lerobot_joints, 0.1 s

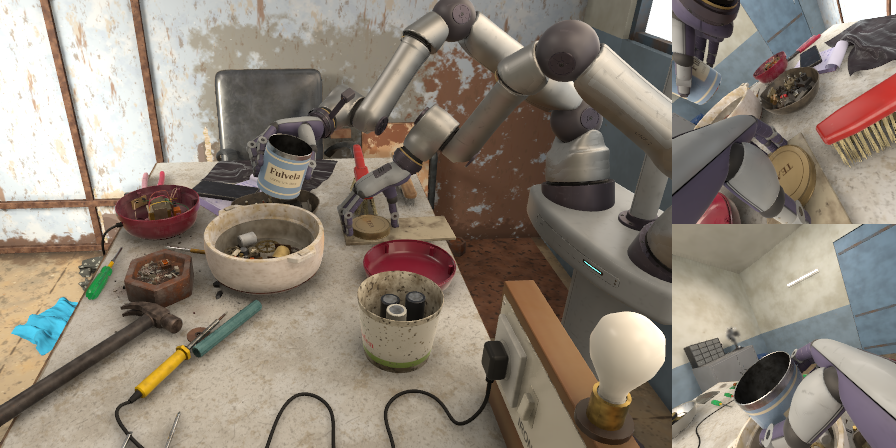R joints 2 45 96 -55 -38 76, 721 -118 195, 27 84 -47, 95 -15 28, 77, tips 17 6 137, 27 98 139, 6 99 138, -16 97 134. L joints -40 59 104 -99 34 121, 525 -163 24, 0 -1 -100, -99 11 -1, 93, tips 16 0 138, 28 -108 139, 5 -110 138, -17 -107 134. Camera 882 884 628, -22 -85 -48, -97 25 0
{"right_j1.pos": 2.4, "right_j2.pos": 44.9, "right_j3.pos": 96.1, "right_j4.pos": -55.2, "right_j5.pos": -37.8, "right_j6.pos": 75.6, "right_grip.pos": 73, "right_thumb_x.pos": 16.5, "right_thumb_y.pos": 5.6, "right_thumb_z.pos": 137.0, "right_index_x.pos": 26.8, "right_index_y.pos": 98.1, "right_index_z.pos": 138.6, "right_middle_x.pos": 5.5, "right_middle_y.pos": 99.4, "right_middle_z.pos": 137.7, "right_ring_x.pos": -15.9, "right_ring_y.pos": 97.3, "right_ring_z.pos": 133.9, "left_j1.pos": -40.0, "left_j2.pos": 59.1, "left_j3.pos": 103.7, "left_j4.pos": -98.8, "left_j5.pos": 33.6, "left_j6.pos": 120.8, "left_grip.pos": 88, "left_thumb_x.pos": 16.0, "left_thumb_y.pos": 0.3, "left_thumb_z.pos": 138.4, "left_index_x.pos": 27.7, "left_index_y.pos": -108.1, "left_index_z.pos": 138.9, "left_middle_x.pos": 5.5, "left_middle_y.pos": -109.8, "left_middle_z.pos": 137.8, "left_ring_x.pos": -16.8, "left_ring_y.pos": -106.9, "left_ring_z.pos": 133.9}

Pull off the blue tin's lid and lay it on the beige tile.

{"right_j1.pos": 2.4, "right_j2.pos": 44.9, "right_j3.pos": 96.1, "right_j4.pos": -55.2, "right_j5.pos": -37.8, "right_j6.pos": 75.6, "right_grip.pos": 59, "right_thumb_x.pos": 18.9, "right_thumb_y.pos": 58.6, "right_thumb_z.pos": 125.1, "right_index_x.pos": 24.9, "right_index_y.pos": 69.6, "right_index_z.pos": 136.0, "right_middle_x.pos": 5.5, "right_middle_y.pos": 79.7, "right_middle_z.pos": 134.8, "right_ring_x.pos": -15.9, "right_ring_y.pos": 89.1, "right_ring_z.pos": 133.7, "left_j1.pos": -40.7, "left_j2.pos": 57.7, "left_j3.pos": 103.7, "left_j4.pos": -96.2, "left_j5.pos": 33.6, "left_j6.pos": 118.4, "left_grip.pos": 89, "left_thumb_x.pos": 16.0, "left_thumb_y.pos": 1.2, "left_thumb_z.pos": 138.1, "left_index_x.pos": 27.8, "left_index_y.pos": -107.1, "left_index_z.pos": 139.0, "left_middle_x.pos": 5.5, "left_middle_y.pos": -110.1, "left_middle_z.pos": 137.8, "left_ring_x.pos": -16.6, "left_ring_y.pos": -107.3, "left_ring_z.pos": 133.8}
